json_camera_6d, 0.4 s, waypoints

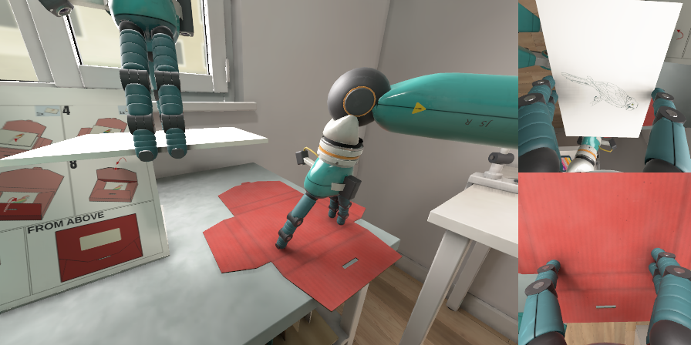R 104 105 359, -10 86 50, 85 -19 49, 126, tips 0 -75 146, 12 74 146, -12 74 146. L -110 -48 218, 0 94 33, -39 -31 87, 126, tips 0 77 144, 12 -76 146, -12 -76 146. Base. Head 0 20. Camera 969, 0 -94 -34
{"right": {"position": [0.104, 0.105, 0.359], "rotation": [-0.514, -0.476, 0.714, 0.852, -0.186, 0.489], "gripper": 0.126, "thumb": [0.000, -0.075, 0.146], "index": [0.012, 0.074, 0.146], "middle": [-0.012, 0.074, 0.146]}, "left": {"position": [-0.110, -0.048, 0.218], "rotation": [-0.922, 0.125, -0.366, -0.386, -0.306, 0.870], "gripper": 0.126, "thumb": [0.000, 0.077, 0.144], "index": [0.012, -0.076, 0.146], "middle": [-0.012, -0.076, 0.146]}, "base": [0.000, 0.000, 0.000], "head": [0.002, 0.348]}

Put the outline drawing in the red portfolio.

{"right": {"position": [0.125, 0.119, 0.327], "rotation": [-0.503, -0.475, 0.722, 0.858, -0.175, 0.483], "gripper": 0.126, "thumb": [0.000, -0.075, 0.146], "index": [0.012, 0.074, 0.147], "middle": [-0.012, 0.071, 0.148]}, "left": {"position": [-0.109, -0.048, 0.218], "rotation": [-0.922, 0.124, -0.366, -0.386, -0.307, 0.870], "gripper": 0.121, "thumb": [0.000, 0.067, 0.149], "index": [0.012, -0.067, 0.149], "middle": [-0.012, -0.068, 0.148]}, "base": [0.000, 0.000, 0.000], "head": [0.001, 0.348]}
